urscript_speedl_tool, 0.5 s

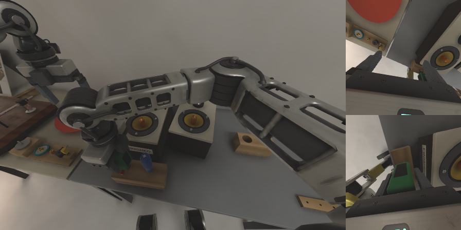R -162 349 158, 0 100 0, 13 0 99, 59. L -336 237 311, 0 100 0, 100 0 9, 110. Base. Head -5 45. Camera 1251, 0 71 71, 100 0 0

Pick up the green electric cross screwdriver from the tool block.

speedl(in_tool([0.000, 0.001, 0.001, 0.00, 0.00, 0.00]), a=5) # right
rq_move(181) # right
speedl(in_tool([0.000, 0.000, 0.000, 0.00, 0.00, 0.00]), a=5) # left
rq_move(0) # left
set_base([0.000, 0.000, 0.000])
set_head([0.00, 0.00])
